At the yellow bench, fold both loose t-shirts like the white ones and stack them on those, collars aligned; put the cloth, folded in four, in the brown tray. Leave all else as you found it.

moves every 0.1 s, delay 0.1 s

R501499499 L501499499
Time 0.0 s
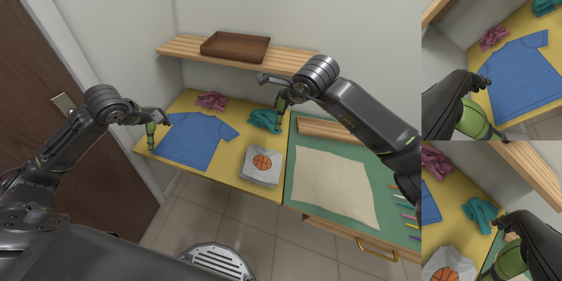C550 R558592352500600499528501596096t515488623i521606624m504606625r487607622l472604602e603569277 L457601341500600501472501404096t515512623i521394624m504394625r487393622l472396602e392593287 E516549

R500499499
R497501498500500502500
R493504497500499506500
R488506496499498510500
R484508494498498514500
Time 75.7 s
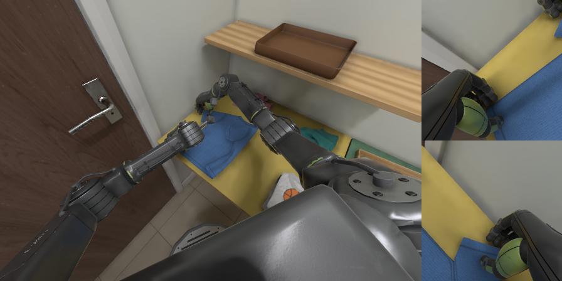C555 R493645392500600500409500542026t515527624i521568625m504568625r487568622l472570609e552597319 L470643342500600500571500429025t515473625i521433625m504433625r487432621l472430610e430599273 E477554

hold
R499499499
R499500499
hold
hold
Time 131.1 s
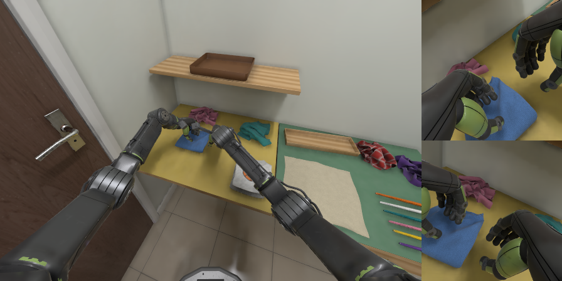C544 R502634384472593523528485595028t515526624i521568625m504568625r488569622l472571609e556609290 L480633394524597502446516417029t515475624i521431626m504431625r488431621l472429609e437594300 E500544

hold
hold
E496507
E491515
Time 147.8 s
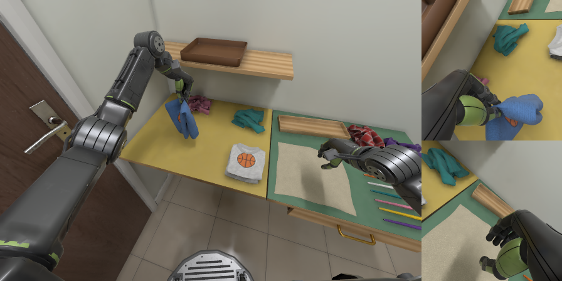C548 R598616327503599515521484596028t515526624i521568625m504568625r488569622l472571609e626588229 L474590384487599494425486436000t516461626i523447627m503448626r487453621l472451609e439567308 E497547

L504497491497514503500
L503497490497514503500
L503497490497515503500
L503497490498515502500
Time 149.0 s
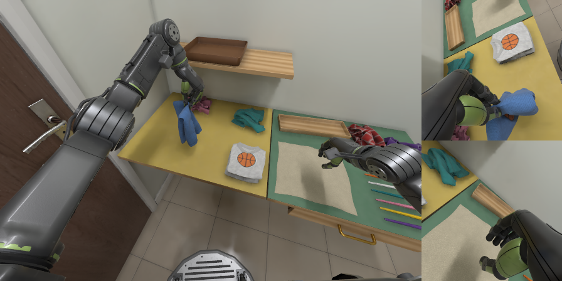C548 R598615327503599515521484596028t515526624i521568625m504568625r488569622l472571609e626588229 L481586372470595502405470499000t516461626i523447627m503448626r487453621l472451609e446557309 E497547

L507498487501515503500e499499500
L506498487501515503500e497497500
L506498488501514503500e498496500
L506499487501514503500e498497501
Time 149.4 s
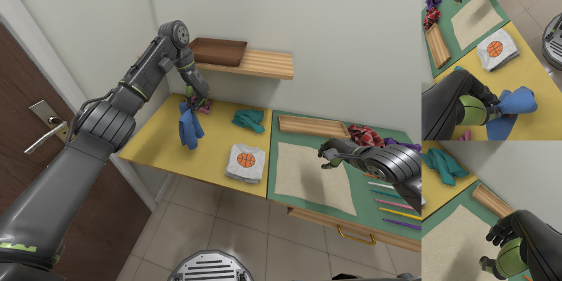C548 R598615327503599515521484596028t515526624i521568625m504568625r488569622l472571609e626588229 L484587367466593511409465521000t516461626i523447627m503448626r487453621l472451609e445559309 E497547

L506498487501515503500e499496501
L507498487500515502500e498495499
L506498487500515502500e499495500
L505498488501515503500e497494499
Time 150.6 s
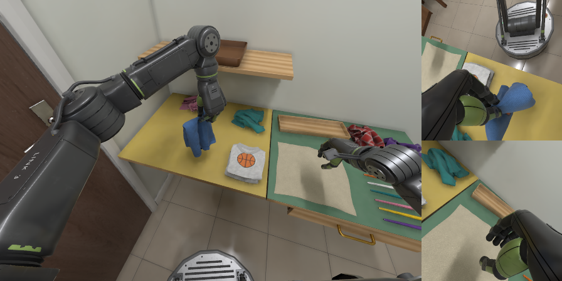C548 R598615327503599515521484596028t515526624i521568625m504568625r488569622l472571609e626588229 L494587353471587539448451570000t516461626i523446627m503448626r487453621l472451609e442550309 E497547

L508499491502516500500e500490499
L508498491502516500500e501493499
L508499491502516500500
L509499491502516500500
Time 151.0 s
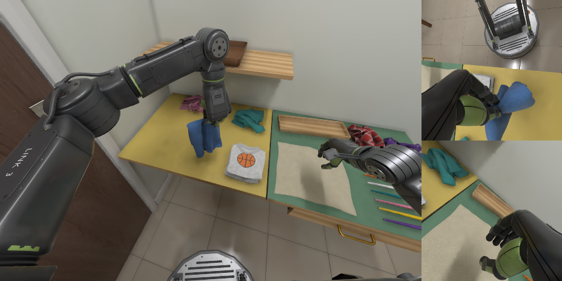C548 R598615327503599515521484596028t515526624i521568625m504568625r488569622l472571609e626588229 L498586350482586548467449579000t516461626i523446627m503448626r487453621l472451609e441546309 E497547

L509499491502516501500
L508499491502516501500
L508499491503516500500e502493500
L508499491503516500500e501488499
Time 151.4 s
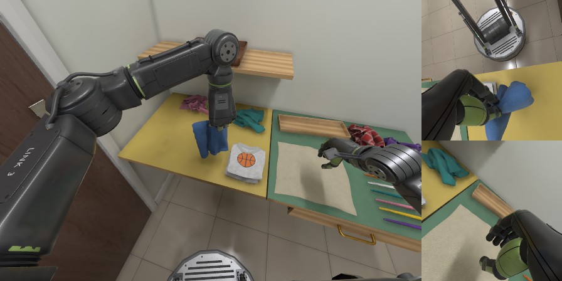C548 R598615327503599515521484596028t515526624i521568625m504568625r488569622l472571609e626588229 L503586346493584553488446583000t517461626i523446627m503448626r487453621l472451609e442546309 E497547

L507499491502516501500e503490499
L507499491502515501500e504498500
L504498495501509500500e502500500
L501499498
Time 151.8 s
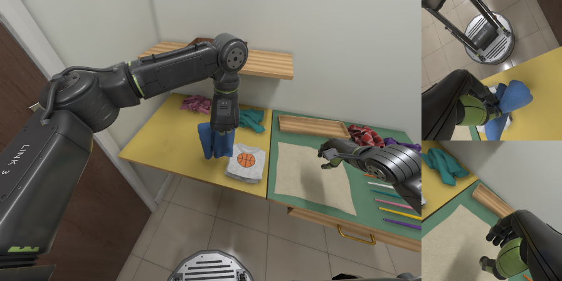C548 R598615327503599515521484596028t515526624i521568625m504568625r488569622l472571609e626588229 L507587343506582557509443582000t517461626i523446627m503448626r487453621l472451609e443543309 E497547

hold
hold
hold
B503497496
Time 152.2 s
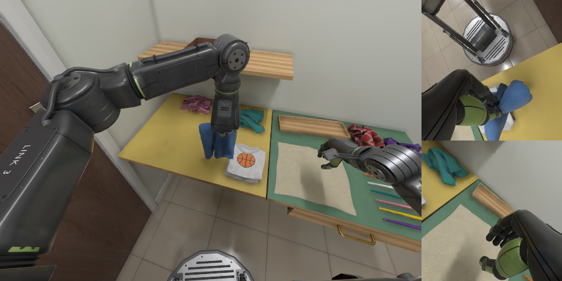C548 R598616327503599515521484596028t515526624i521568625m504568625r488569622l472571609e626588229 L508587343507582556511443582000t517461626i523446627m503448626r487453621l472451609e443543309 E497547

B513490485
B526480470
L502501504500500500500 B535472459
B537470457
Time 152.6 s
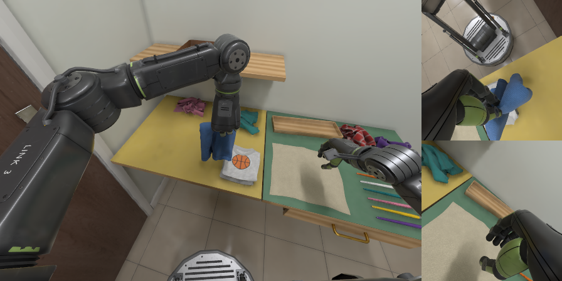C548 R599614328504599516521484596028t515526624i521568625m504568625r488569622l472571609e628588232 L508586343508582557511442581000t517461626i523446627m503448626r487453621l472451609e445544311 E497547

L502501502 B533473462
B523481472
B510492487
hold
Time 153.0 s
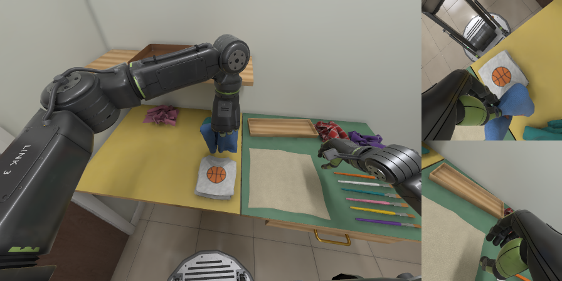C549 R598616326503599515521485597028t515526624i521568625m504568625r488569622l472571609e624588227 L507588342507583556511444582000t517461626i523446627m503448626r487453621l472451609e441543306 E497547

hold
hold
hold
hold
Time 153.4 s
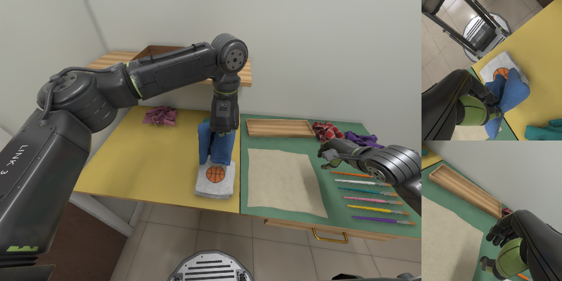C548 R598615327504599516521484596028t515526624i521568625m504568625r488569622l472571609e627588230 L507586343508582557510442581000t517461626i523446627m503448626r487453621l472451609e443544310 E497547

hold
hold
hold
L498498498
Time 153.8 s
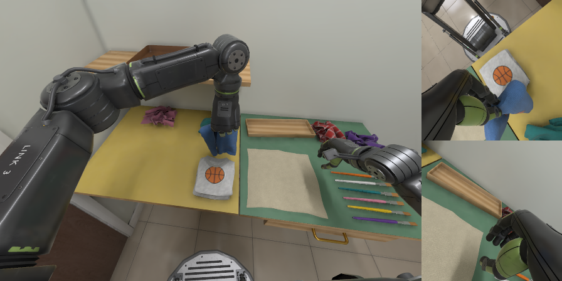C548 R598616327503599515521484596028t515526624i521568625m504568625r488569622l472571609e625588229 L507587343507582557511443581000t517461626i523446627m503448626r487453621l472451609e442544308 E497547

hold
E502506
E508521
L499499499 E514537
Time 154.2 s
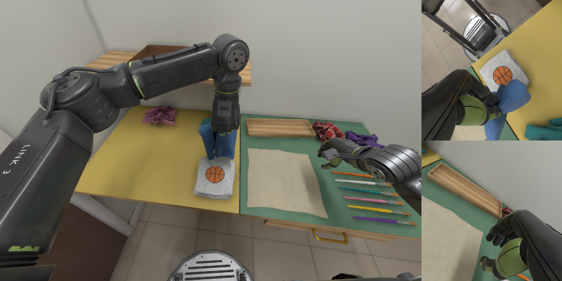C548 R598615327503599515522484596028t515526624i521568625m504568625r488569622l472571609e626588229 L508587343507582557511443581000t517461626i523446627m503448626r487453621l472451609e443543309 E497548

E514540
hold
hold
hold
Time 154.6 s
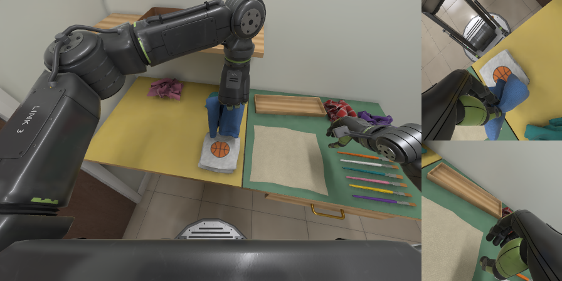C557 R603612324504599515526484595028t515526624i521568625m504568625r488569622l472571609e626585224 L514583344510582556515443581000t517461626i523446627m503448626r487453621l472451609e447540313 E500556

hold
hold
hold
hold
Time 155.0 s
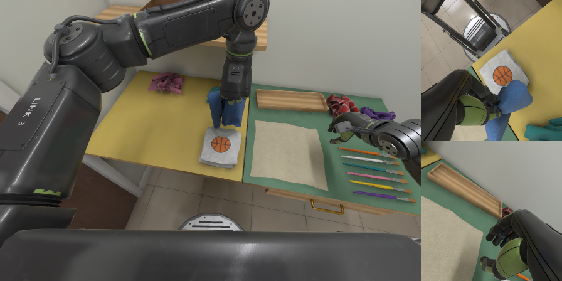C558 R604612323504599515527484595028t515526624i521568625m504568625r488569622l472571609e626584224 L514583344511582556515443581000t517461626i523446627m503448626r487453621l472451609e447540314 E501557

hold
hold
hold
hold
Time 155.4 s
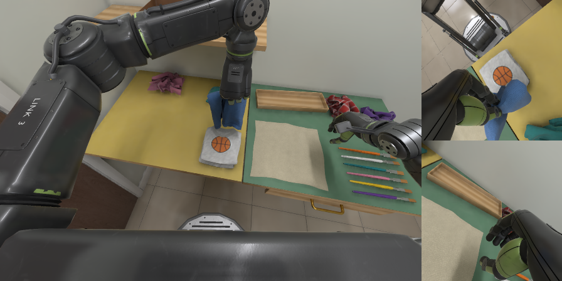C558 R604612323504599515527484595028t515526624i521568625m504568625r488569622l472571609e626584224 L514583344511582556515443581000t517461626i523446627m503448626r487453621l472451609e447540314 E501557

hold
hold
hold
hold
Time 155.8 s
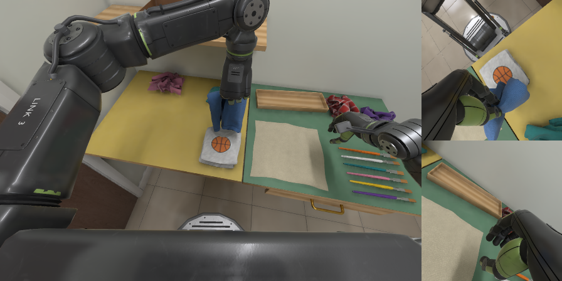C558 R604612323504599515527484595028t515526624i521568625m504568625r488569622l472571609e626584224 L514583344511582556515443581000t517461626i523446627m503448626r487453621l472451609e447540314 E501557

hold
hold
hold
hold
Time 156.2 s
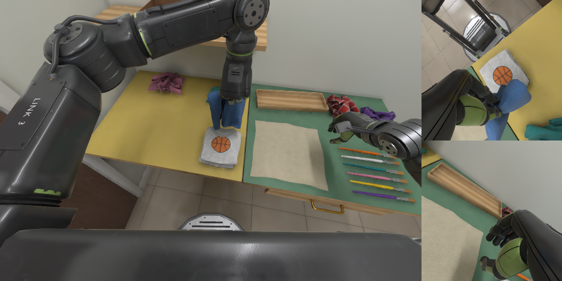C558 R604612323504599515527484595028t515526624i521568625m504568625r488569622l472571609e626584224 L514583344511582556515443581000t517461626i523446627m503448626r487453621l472451609e447540314 E501557

hold
hold
hold
hold
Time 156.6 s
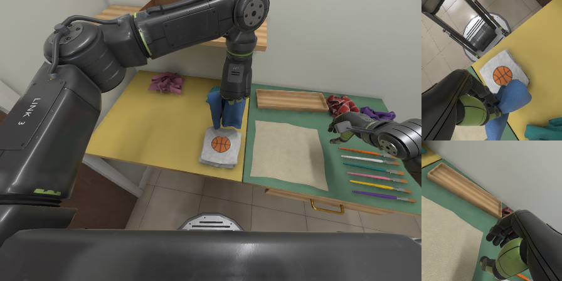C558 R604612323504599515527484595028t515526624i521568625m504568625r488569622l472571609e626584224 L514583344511582556515443581000t517461626i523446627m503448626r487453621l472451609e447540314 E501557

hold
hold
hold
hold
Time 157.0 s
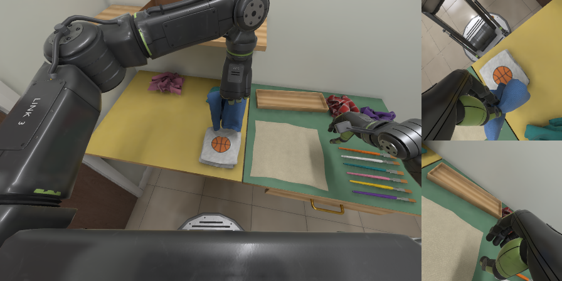C558 R604612323504599515527484595028t515526624i521568625m504568625r488569622l472571609e626584224 L514583344511582556515443581000t517461626i523446627m503448626r487453621l472451609e447540314 E501557

hold
hold
L485502507
L470504516
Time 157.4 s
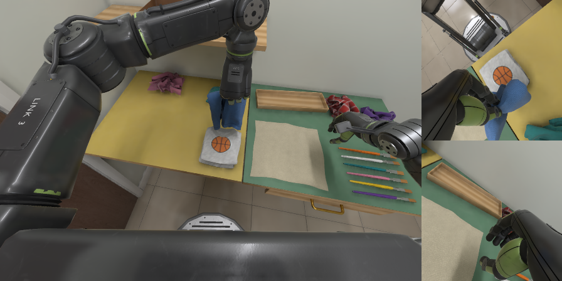C558 R604612323504599515527484595028t515526624i521568625m504568625r488569622l472571609e626584224 L514583344511582556515443581000t517461626i523446627m503448626r487453621l472451609e447540314 E501557

L464505520
L466504519
L466504519
L467505518
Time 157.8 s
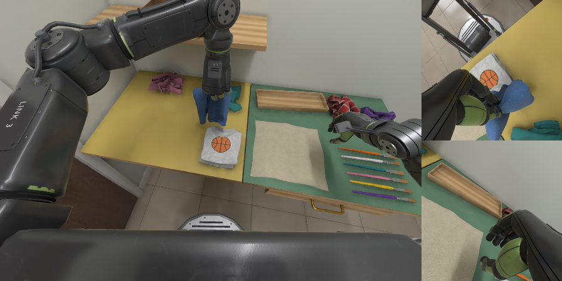C558 R604612323504599515527484595028t515526624i521568625m504568625r488569622l472571609e626584224 L501586353511582556515443581000t517461626i523446627m503448626r487453621l472451609e437542314 E501557

L467505518e481502497
L466504519e483501497
L466504519501501500500e484502497
L466505518e484502496
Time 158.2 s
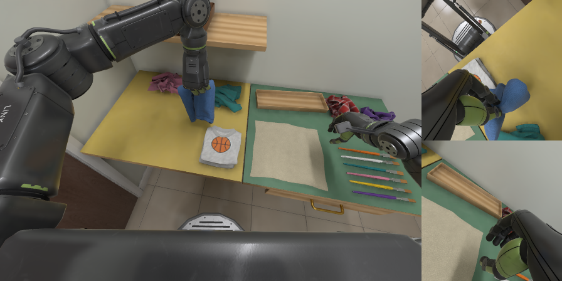C558 R604612323504599515527484595028t515526624i521568625m504568625r488569622l472571609e626585224 L486588362511582556515443581000t517461626i523446627m503448626r487453621l472451609e429544313 E501557

L466505519
L469505517
L478507511
L488509505
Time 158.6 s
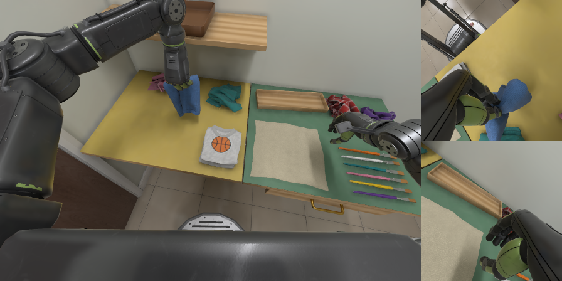C558 R604612323504599515527484595028t515526624i521568625m504568625r488569622l472571609e626584224 L472591370512582556516443580000t517460626i523446627m503448626r487453621l472451609e423545311 E501557

L494510503
L495509502
L495510502
L494511502
